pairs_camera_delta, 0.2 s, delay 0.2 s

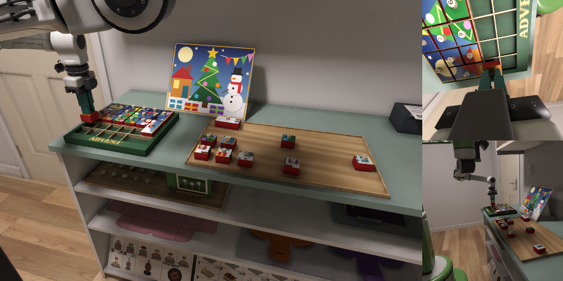R -425 -109 901, 0 85 52, -27 50 -82, 12. Base. Camera 467, 0 -85 -52

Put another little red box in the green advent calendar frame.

position x=-1 y=+19 z=+12 rotation rx=+0.0 ry=-0.1 rz=+0.1 grip=-12 | base forward=+0 left=+0 turn_left=+0.0
